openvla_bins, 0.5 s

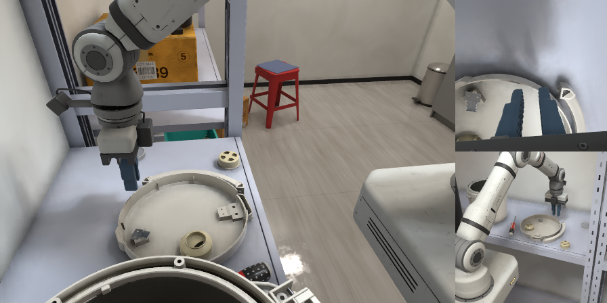R -168 48 535, -4 82 57, -9 -57 81, 16. Camera 408, 1 -82 -57

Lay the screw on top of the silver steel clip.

112 100 167 128 183 171 38
